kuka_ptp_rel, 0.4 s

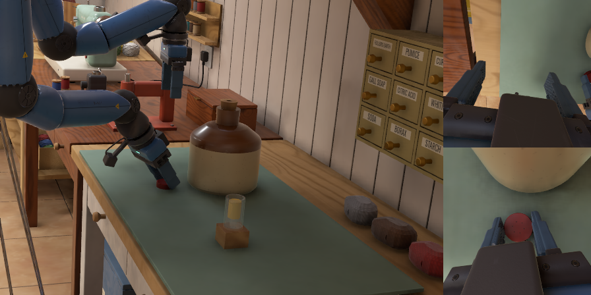R joints -39 -3 86 -14 -51 25, 456 38 28, 54 19 -82, 34 -94 0, 44. L joints 11 17 97 0 -114 -11, 518 304 185, 0 0 -100, 0 -100 0, 94. Torso joints 745. Base. Camera 61 -1561 586, 30 91 -28, 95 -29 8

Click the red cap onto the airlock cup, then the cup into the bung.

R: PTP_REL {A1 0.42, A2 -0.65, A3 3.02, A4 0.71, A5 -2.20, A6 -1.21}
R: GRIP(33.8)
L: PTP_REL {A1 -0.01, A2 -0.03, A3 0.06, A4 -0.01, A5 -0.02, A6 0.01}
